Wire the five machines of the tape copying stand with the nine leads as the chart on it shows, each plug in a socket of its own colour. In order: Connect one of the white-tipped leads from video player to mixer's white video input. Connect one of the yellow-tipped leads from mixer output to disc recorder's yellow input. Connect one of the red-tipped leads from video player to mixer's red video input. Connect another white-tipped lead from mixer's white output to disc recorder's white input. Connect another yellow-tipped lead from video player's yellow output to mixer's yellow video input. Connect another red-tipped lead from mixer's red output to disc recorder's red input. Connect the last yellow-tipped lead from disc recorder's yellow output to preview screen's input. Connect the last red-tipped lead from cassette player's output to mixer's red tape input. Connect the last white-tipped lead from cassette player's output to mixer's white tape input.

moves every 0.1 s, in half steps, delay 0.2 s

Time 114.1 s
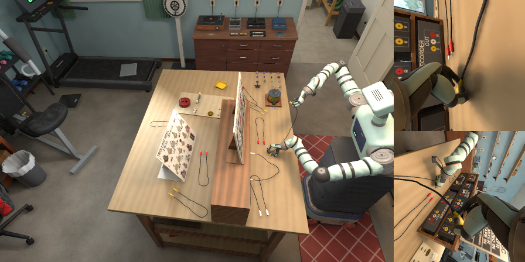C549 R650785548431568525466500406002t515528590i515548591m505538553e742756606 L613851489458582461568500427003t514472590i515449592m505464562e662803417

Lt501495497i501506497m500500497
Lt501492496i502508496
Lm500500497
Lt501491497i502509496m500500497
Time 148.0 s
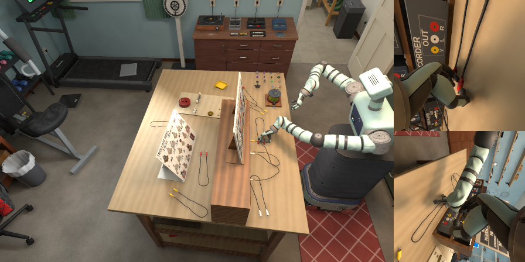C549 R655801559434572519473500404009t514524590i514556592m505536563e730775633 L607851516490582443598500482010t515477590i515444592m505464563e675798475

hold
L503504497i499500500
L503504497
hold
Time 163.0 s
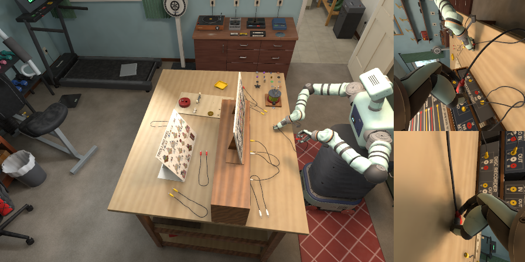C549 R637851555471582549413500450002t515527589i515548591m505536561e707806608 L643798480430571497504500400002t515472590i515452592m505463553e700757391

Rt500505499i500494498
Rt500503499i500496499m500500497
Rt501505498i501496498
Rt501504498m500500497
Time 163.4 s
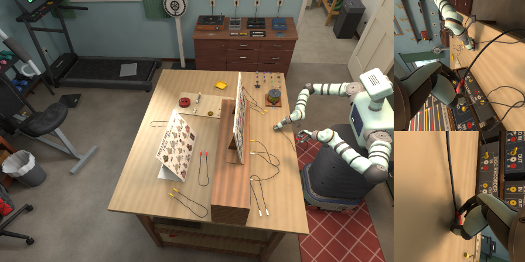C549 R637851554471582549413500450002t515527590i515548591m506536557e707806608 L643798480430571497504500400002t515472590i515452592m505463553e700757391

R501500501t501506498i501495498 L506502503500502500500
R501496501t500507497i501494497 L510500504500506500500
R501484501t500506498m500501499 L517500509500512500500
R503470500t500503499i500496498m500501499 L524500513500518500500
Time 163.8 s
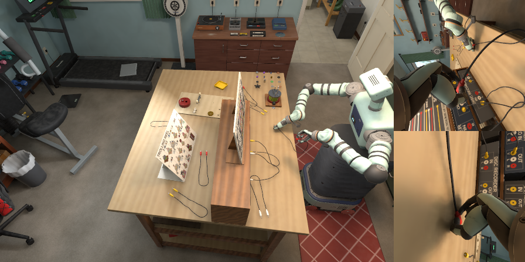C549 R637851555472582549413500450002t515528590i516548591m506536554e707806608 L643798480430571498502500400002t515472590i515452592m505463553e700757391

R503458500m500501499 L525500514500520500500
R504446501 L524500513500518500500
R507438504501494501500 L518500510500514500500
R514436506501488501500
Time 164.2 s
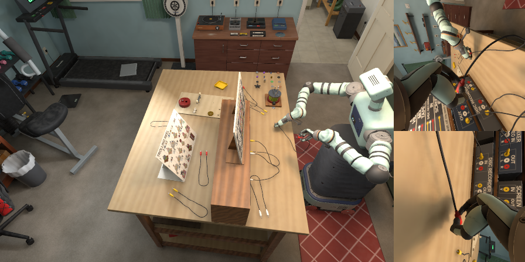C549 R637843555471582549413500450003t515527590i515548591m506538553e706803609 L648797483430571507489500401002t515472590i515452592m505463553e701757390

R521440507504480501500e510452530 L506502503500502500500
R530446510506472503500t501505498i501495498e521452538
R535450513504468504500t501506498i501494497e532456544
R537452515504466504500
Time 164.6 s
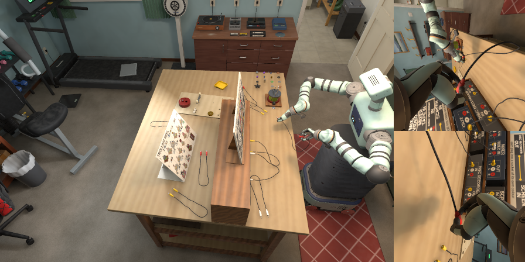C549 R640829556464580548420500440003t515527590i515548591m506538553e707795614 L649797484431571511484500401002t515472590i515452592m505463553e702756390

R537452515504466504500t501508497i502493496
R538454513504466504500t501509496i502492495 L501502501
R538454513504464504500i502491495
R537452515504464504500t501510496i501490495
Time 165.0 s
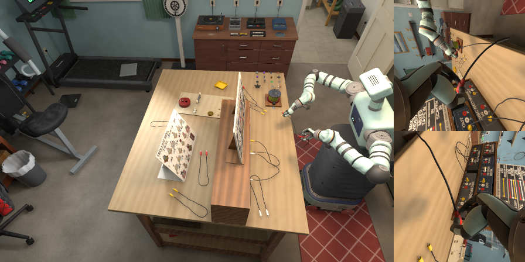C549 R648818558450577539438499421002t515528590i516548592m506538553e716786624 L650797484431571511484500401002t515472590i515452592m505463553e702756390

R537452515503466506500
R537452515501466504500
R535456513501466504500
R532460513501468504500
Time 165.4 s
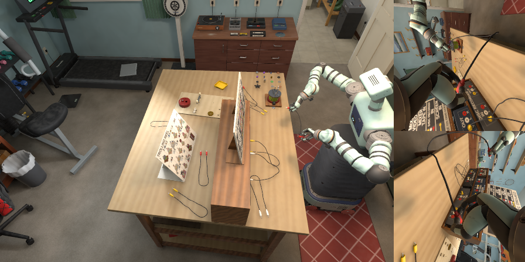C549 R656807561438574526461500408001t515528590i518548592m506538553e728776632 L649797484431572511484500401002t515472590i515452592m505463553e702756390

R525468509501476504500
R517480506499484504500
R508490503499492501500t502508496
R504496501t502505498i499494496
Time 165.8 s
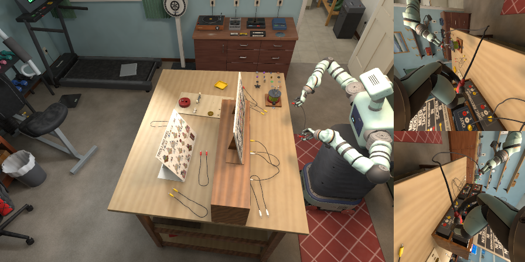C549 R662798563431571514481500402001t515529590i518548592m506538553e740768636 L650797484431571511484500401002t515472590i515452592m505463553e702756390

Rt501504498i498495497
hold
R501502499
Rt501505498
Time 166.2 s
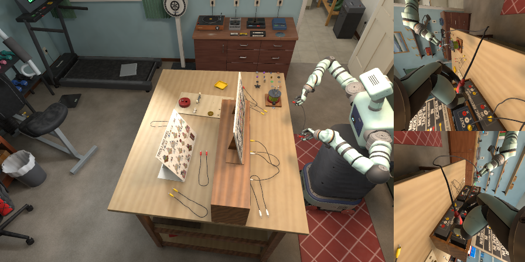C549 R662797563431571512483500401002t515528590i515548592m506538553e742767637 L649797484431572511484500401002t515472590i515452592m505463553e702756390

hold
hold
hold
hold
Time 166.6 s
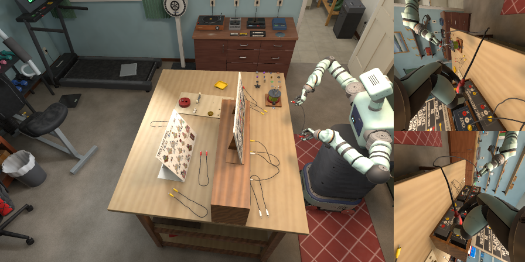C549 R662797563431571512483500401002t516527590i515548592m506538553e742767637 L649797484431572511484500401002t515472590i515452592m505463553e702756390

hold
hold
hold
Le496510499
Le493526496
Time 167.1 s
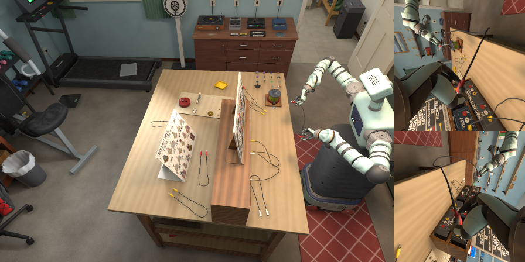C549 R662797563431571512483500401002t516527590i515548592m506538553e742767637 L649797484431572511484500401002t515472590i515452592m505463553e702756390

Le490532498
Le490532498
Re496498501 Le492536497
R503502500e494500500 Le490544498
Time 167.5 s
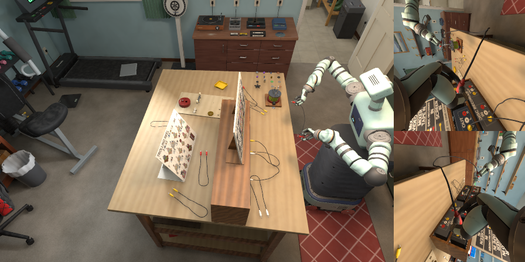C549 R662797563431571512483500401002t516527590i515548592m506538553e742767637 L649797484431572511484500401002t515472590i515452592m505463553e701761389

Re499498499 Le489538503
hold
hold
hold
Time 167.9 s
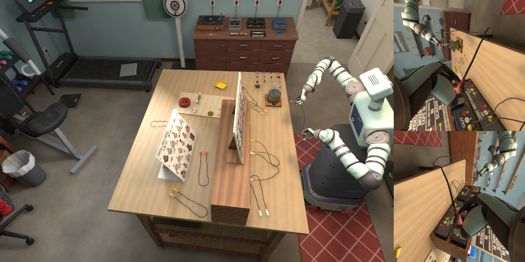C549 R662797563431571512483500401002t516527590i515548592m506538553e742767637 L649797484431572511484500401002t515472590i515452592m505463553e699769388

hold
hold
B505504503
B514510507
B524517512
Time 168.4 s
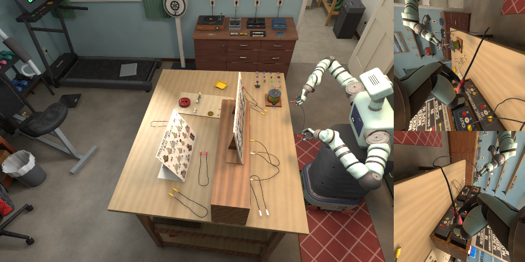C549 R662797563431571511483500401002t516527590i515548592m506538553e742767637 L649797484431571511484500401002t515472590i515452592m505463553e699770388

B532523517
B540529520
B546533523
Rt499505498i501495497 B549536526
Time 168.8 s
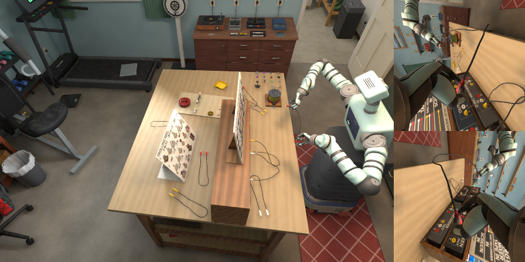C549 R646797552430571508488500401002t516527590i515548592m506538553e726767630 L637797472431572508489500401002t515472590i515452592m505463553e692770380

B550537527
B550537526
B548536525
B544532522
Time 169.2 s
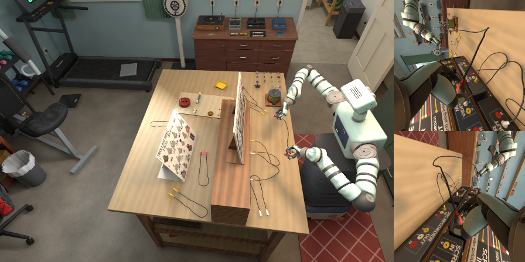C549 R618798528430571503496500400002t515527590i515548592m506538553e693767613 L616797449430572502497500400002t515472590i515452592m505463553e679770362

B538527520
B530523517
B521517512
B512509506
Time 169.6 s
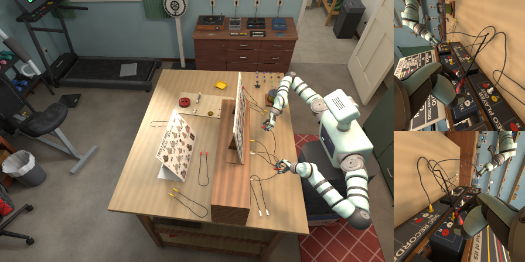C549 R595798505431572499502500400002t515528590i515548592m506538553e665765596 L597799426431572498503500400002t515472590i515452592m505463553e671768343

hold
hold
hold
R500500494 L500502494
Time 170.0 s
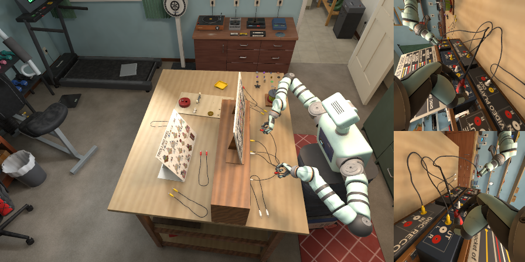C549 R592797502430571497504500400002t515528590i515548592m506538553e660763591 L596797422430571496505499400002t515472590i515452592m505463553e667767337

hold
hold
hold
hold
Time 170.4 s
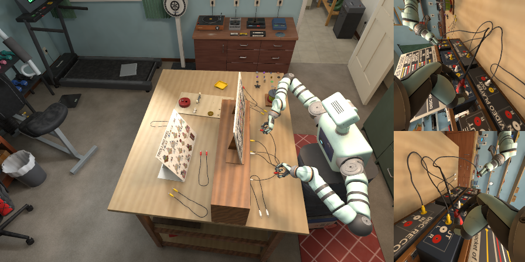C549 R592797501430571497504500400002t515528590i515548592m506538553e659764591 L596797421430572496505500400002t515472590i515452592m505463553e667767337

R506504500500500500500 L506502503
L506504500500500500500
hold
hold
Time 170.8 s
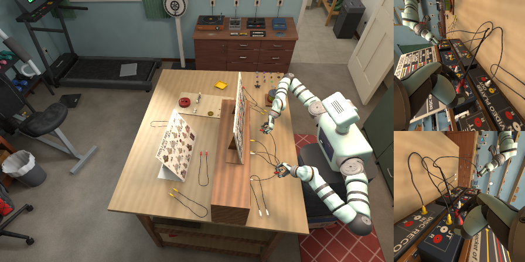C549 R592798501430572497504500400002t515528590i515548592m506538553e659764591 L596798422430572496505500400002t515472590i515452592m505463553e667767337

L503498500
hold
hold
R504498493496502499500 L503504503496502499500
R504500482492502494500 L501512507492504494500
